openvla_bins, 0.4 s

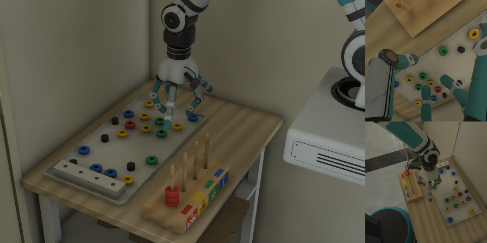R -15 -37 1442, -3 85 53, -87 -28 40, 53, tips 0 -35 147, 113 -37 129, 20 28 147, -21 28 147, -113 -37 129. Base. Camera 915, 3 -85 -53

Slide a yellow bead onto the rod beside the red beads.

128 118 202 128 128 128 86 128 128 128 128 128 128 128 128 128 128 128 128 128 128 128 128 128 128
